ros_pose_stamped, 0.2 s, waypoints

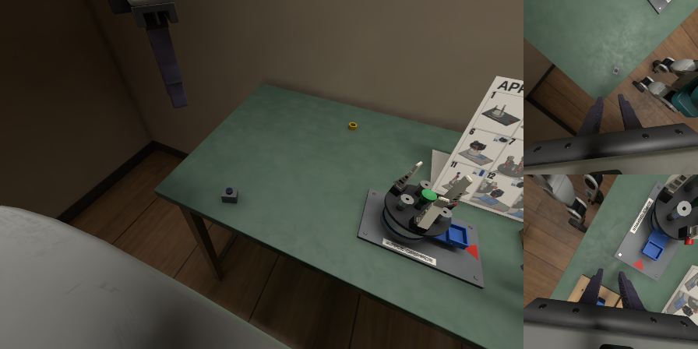R 472 -358 81, -6 16 -99, 93 37 0, 36. L 400 329 307, 0 0 -100, -61 -79 0, 36. Base. Camera 140 35 512, 59 29 -76, 44 -90 0
right_pose: {position: {x: 0.4717, y: -0.3582, z: 0.0815}, orientation: {x: -0.561, y: -0.823, z: -0.047, w: 0.071}}
right_gripper: {position: 0.0364}
left_pose: {position: {x: 0.4001, y: 0.3288, z: 0.3067}, orientation: {x: 0.947, y: -0.321, z: 0.001, w: 0.000}}
left_gripper: {position: 0.0356}
base: {forward: 0.0000, left: 0.0000, turn_left: 0.000}

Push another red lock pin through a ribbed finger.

right_pose: {position: {x: 0.4839, y: -0.3847, z: 0.0867}, orientation: {x: -0.651, y: -0.741, z: -0.108, w: 0.122}}
left_pose: {position: {x: 0.3999, y: 0.3288, z: 0.3065}, orientation: {x: 0.947, y: -0.321, z: 0.000, w: 0.000}}
